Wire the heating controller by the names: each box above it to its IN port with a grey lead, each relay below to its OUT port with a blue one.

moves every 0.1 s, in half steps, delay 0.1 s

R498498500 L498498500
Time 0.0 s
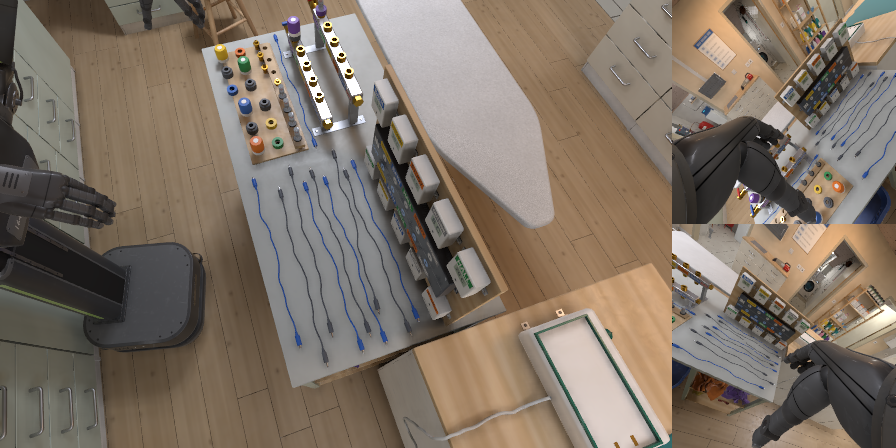C566 R405630308500600500600500509081t513490603i518589604m503590605r489590602l476588586e330612257 L422636410500600500400500490081t513510603i518411604m503410605r489410602l476412586e337619442

B502498501
B507494503
R498500498 L498500498 B515488506
B523481509
B530475512
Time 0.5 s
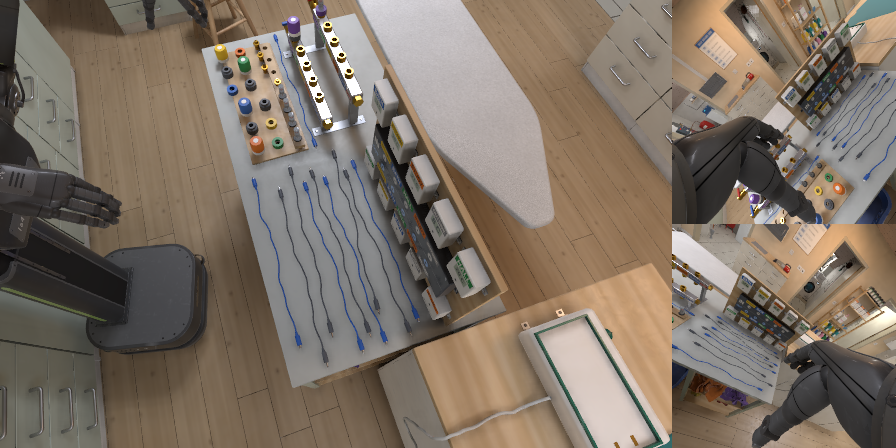C566 R409629307500600500599500511081t513490603i518589604m503590605r489590602l476588586e334612255 L425635410500600500401500489081t513510603i518411604m503410605r489410602l476412586e339619440

B536471514
B542467516
B547463518
B550459520
B553457522
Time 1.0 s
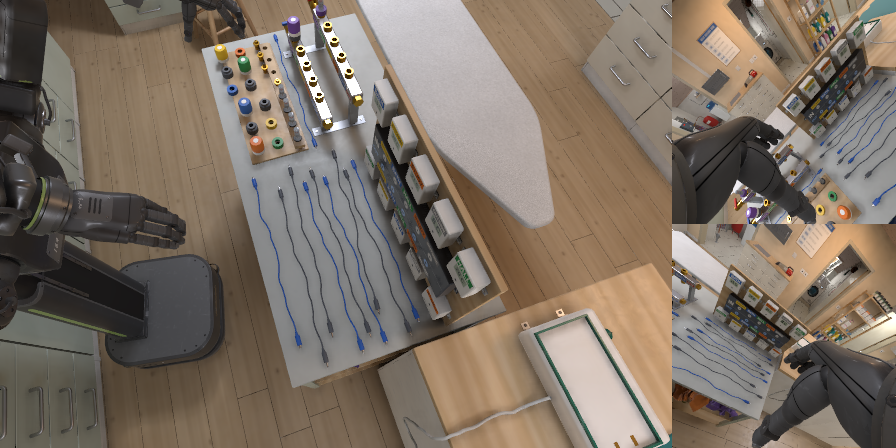C566 R432629299500600500599500516081t513490603i518589604m503590605r489590602l476588586e360612244 L442636403500600500401500484081t513510603i518411604m503410605r489410602l476412586e356620429

B555457522
B555457522
B554457521
B552458521
B549460519
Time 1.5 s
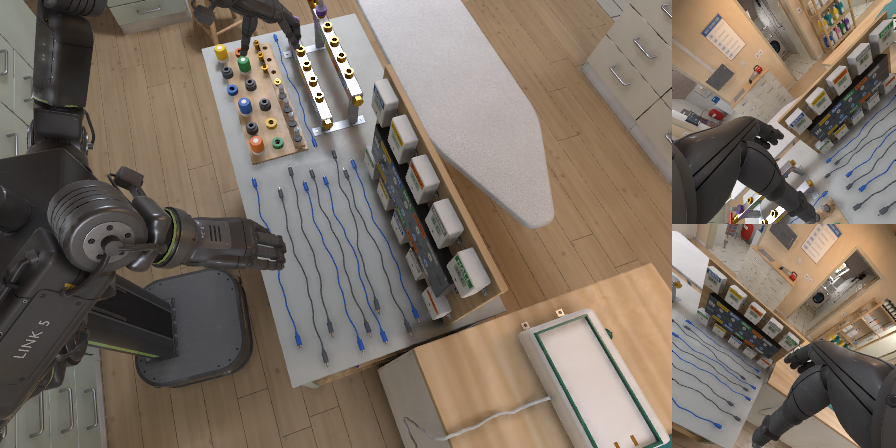C566 R471630290500600500597500524081t513490603i518589604m503590605r489590602l476588586e399612230 L472636394500600500403500476081t513510603i518411604m503410605r489410602l476412586e380619414

B545463518
B541467516
B535472514
R494498504 B528477511
B521483509
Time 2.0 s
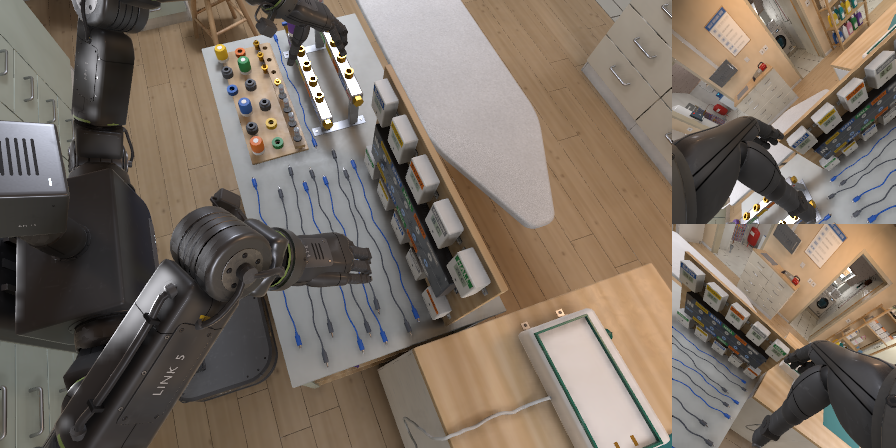C566 R498630286500600500595500530081t513490603i518589604m503590605r489590602l476588586e432612221 L493636390500600500405500470081t513510603i518411604m503410605r489410602l476412586e400619404

B513489506
B506496502
hold
hold
hold
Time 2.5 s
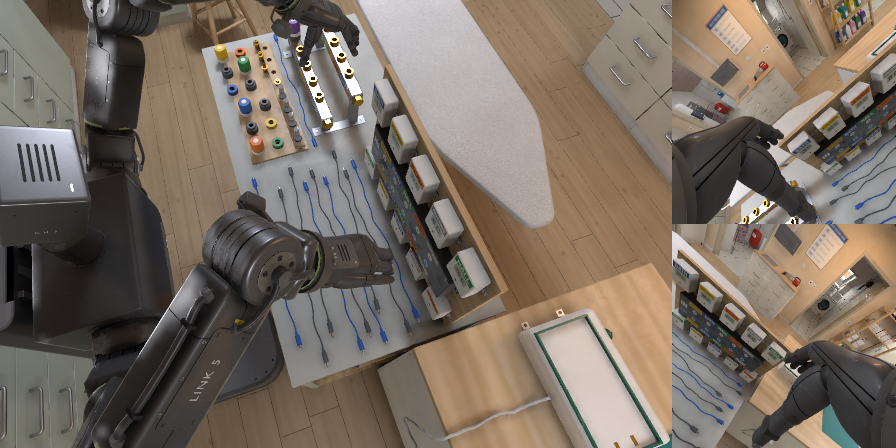C566 R503629286500600500595500531081t513490603i518589604m503590605r489590602l476588586e440612219 L496636390500600500405500468081t513510603i518411604m503410605r489410602l476412586e406619402

hold
hold
hold
hold
hold
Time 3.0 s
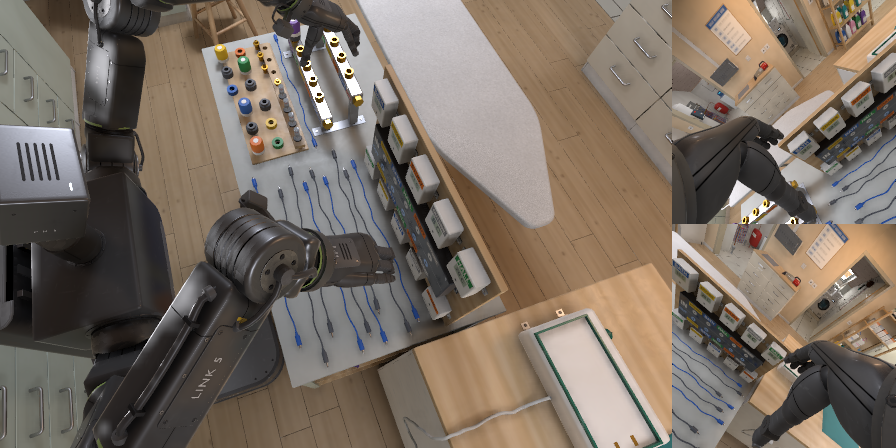C566 R504630286500600500595500531081t513490603i518589604m503590605r489590602l476588586e441612220 L497636390500600500405500469081t513510603i518411604m503410605r489410602l476412586e406619401

hold
hold
hold
hold
R496492498e502492502 L496490498e502492500
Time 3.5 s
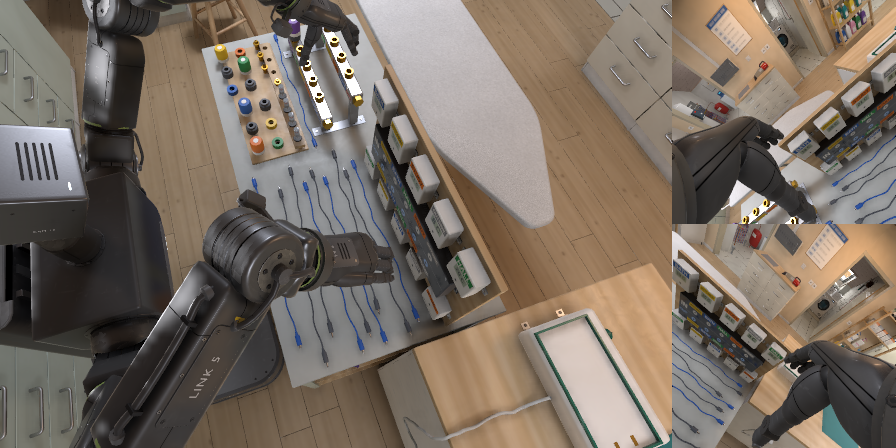C566 R503630286500600500595500531081t513490603i518589604m503590605r489590602l476588586e441612220 L497636390500600500405500468081t513510603i518411604m503410605r489410602l476412586e406619401

R496476498e502478502 L496476498e502478500
R496458500e502460502 L496458500e502462500
R496442500e502448504 L498442500e504448496
R498432500e502442506 L498432500e506442494
R498432498e502442506 L498432498e506442494
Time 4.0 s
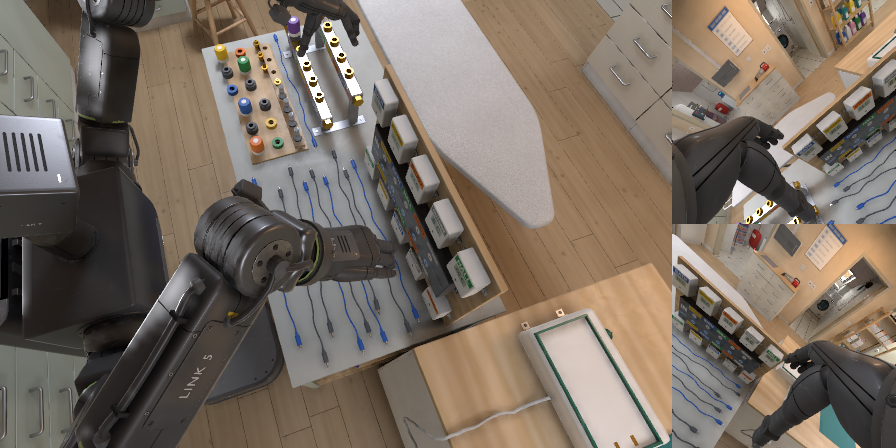C566 R503623286500600500595500531081t513490603i518589604m503590605r489590602l476588586e441607220 L496629390500600500405500469081t513510603i518411604m503410605r489410602l476412586e406614401

R498438498e502444504 L498438498e504444498
R498444500e502444502 L498444498e502446500
R496446500e502444502 L496446500e502446500
R496446500e502446502 L496446500e502446500
R496452498e502448498 L496452500e500448502
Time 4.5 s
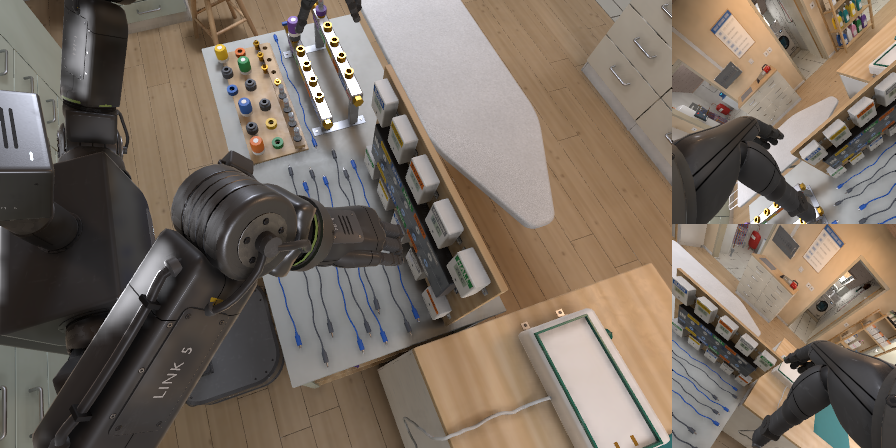C566 R503610286500600500595500531081t513490603i518589604m503590605r489590602l476588586e441595220 L497617390500600500405500468081t513510603i518411604m503410605r489410602l476412586e407603401

R498464498e502456496 L498464500e500456506
R498482498
hold
hold
L496498498
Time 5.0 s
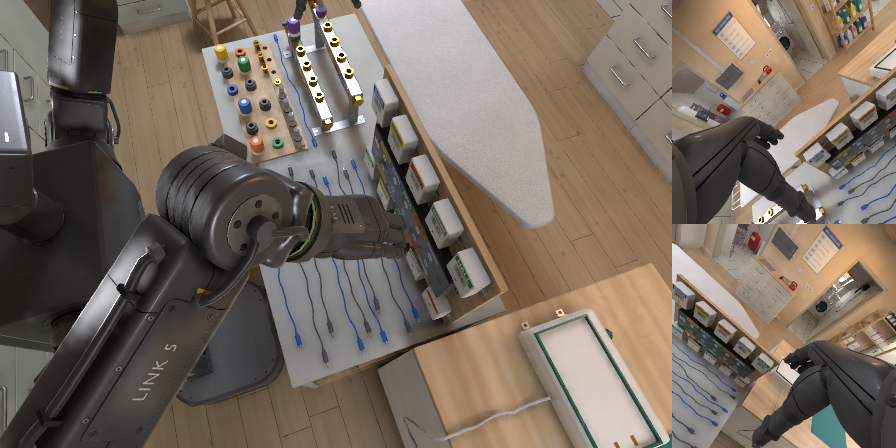C566 R503605286500600500595500531081t513490603i518589604m503590605r489590602l476588586e441587219 L497611390500600500405500469081t513510603i518411604m503410605r489410602l476412586e406595402

L496498498
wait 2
L494498506
L487500525502500498500
L474504553506500496500
L458512584508500492500e444518543
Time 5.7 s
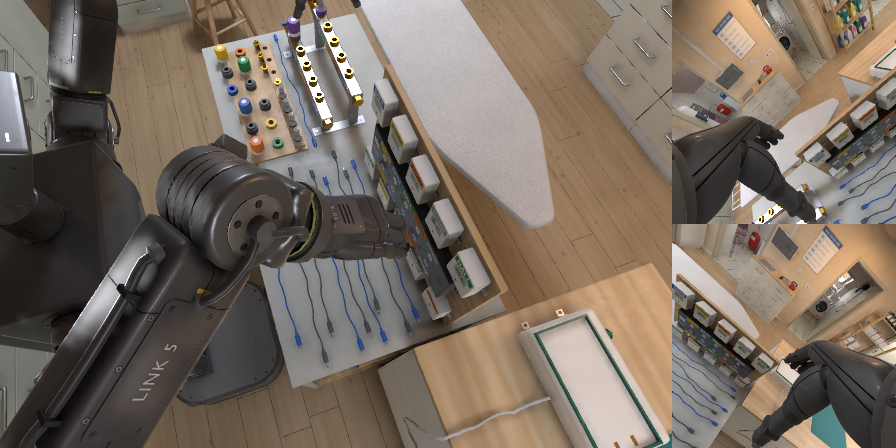C566 R503605286500600500595500531081t513490603i518589604m503590605r489590602l476588586e441587220 L496611390500600500405500469081t513510603i518411604m503410605r489410602l476412586e406595402

L441522613510502490500e422528555
L426536631511504487500e405544566
L412558640511508487500e391566573
L406584636509512488500e383590577
L409610616507520486500e383614575
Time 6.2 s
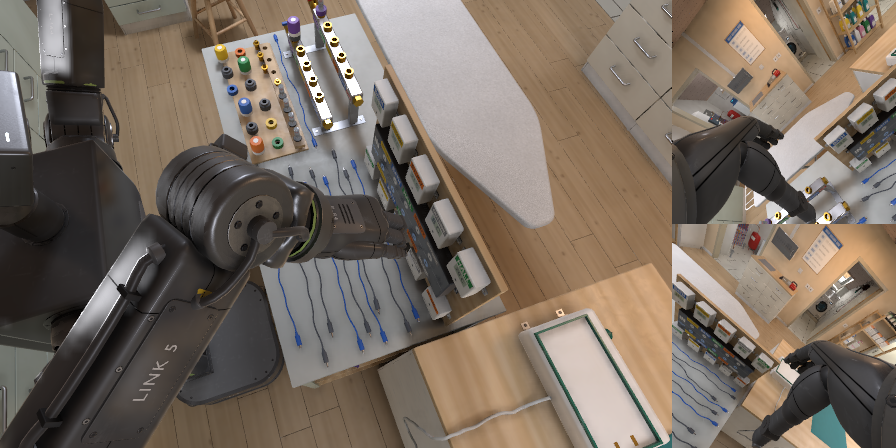C566 R503605286500600500595500531081t513490603i518589604m503590605r489590602l476588586e441587219 L485617413507600507405509471081t513510603i518411604m503410605r489410602l476412586e389602414

L418636584505528484500e389640569
L436662543507540482500e405666560
L458690498513554481500e426686547
L484722453529572485500
Re500500500 L504742410548586490500e481690515
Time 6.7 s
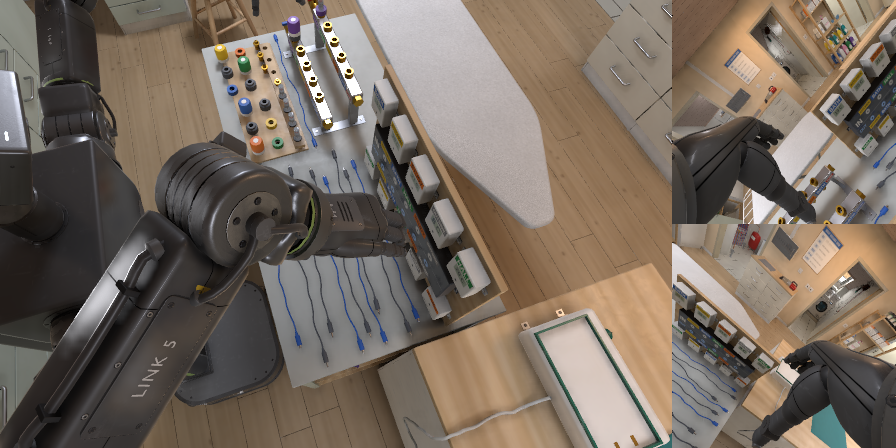C566 R503605286500600500595500531081t513490603i518589604m503590605r489590602l476588586e441587220 L470641430519598509403520488081t513510603i518411604m503410605r489410602l476412586e367631427

L513740379564596493500e500668502
L514718355570600491500e514644491
L507686344569600487500
L501648338563596481500
L495612342555586476500
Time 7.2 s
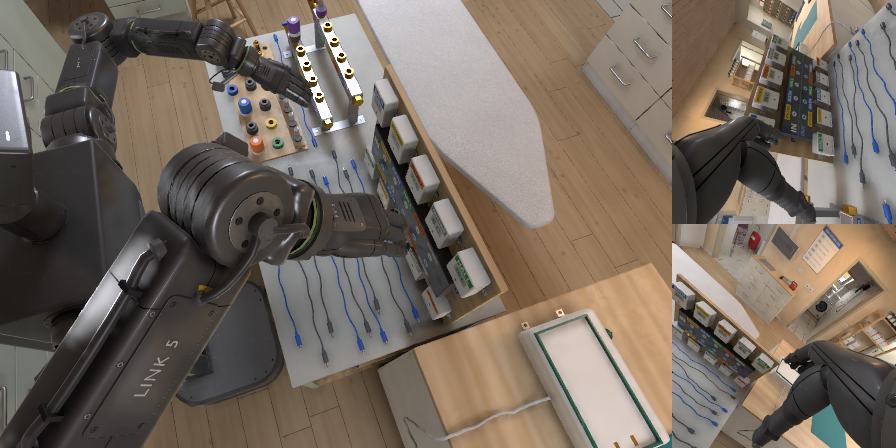C566 R503605286500600500595500531081t513490603i518589604m503590605r489590602l476588586e441587220 L472688412537589527418518554081t513510603i518411604m503410605r489410602l476412586e366665428

L492580356543574474500e521570481
L489554380533558477500e517552485
L490534410521542483500
L492518446514526489500
L495508474
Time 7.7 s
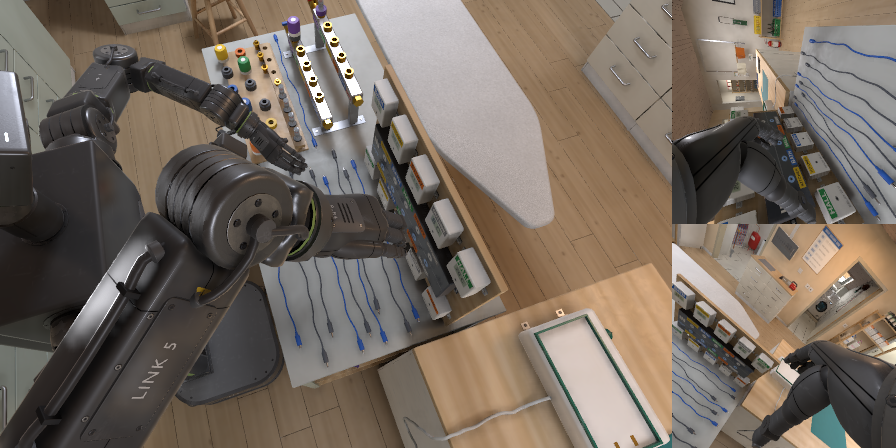C566 R503605286500600500595500531081t513490603i518589604m503590605r489590602l476588586e441587220 L473708381567569526463502593081t513510603i518411604m503410605r489410602l476412586e370680425

hold
hold
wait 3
L498498498
L496498498
hold
